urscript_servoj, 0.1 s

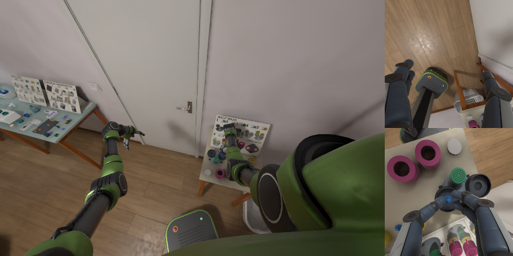R joints 25 22 57 -22 -105 -74, 472 -402 916, -8 33 -94, 75 64 17, 10, tips 0 -14 146, 12 13 146, -12 13 146. L joints 6 35 56 38 -71 110, 716 221 1031, 5 0 -100, 55 -84 3, 126, tips 0 75 145, 12 -74 147, -12 -74 147. Torso joints 833. Base. Camera 107 -23 1832, 59 -19 -79, -30 -95 0
servoj([0.4296, 0.3860, 0.9886, -0.3883, -1.8281, -1.2845]) # right
rq_move(235) # right
set_thumb([0.000, -0.014, 0.146]) # right
set_index([0.012, 0.013, 0.146]) # right
set_middle([-0.012, 0.013, 0.146]) # right
servoj([0.1030, 0.6060, 0.9725, 0.6558, -1.2394, 1.9210]) # left
rq_move(0) # left
set_thumb([0.000, 0.075, 0.145]) # left
set_index([0.012, -0.074, 0.147]) # left
set_middle([-0.012, -0.074, 0.147]) # left
set_torso([0.833])
set_base([0.000, 0.000, 0.0000])

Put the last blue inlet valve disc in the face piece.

servoj([0.4303, 0.3826, 1.0037, -0.3894, -1.8402, -1.2916]) # right
set_index([0.012, 0.013, 0.147]) # right
set_middle([-0.012, 0.012, 0.146]) # right
servoj([0.1028, 0.6071, 0.9706, 0.6560, -1.2385, 1.9204]) # left
set_base([0.000, 0.000, 0.0005])
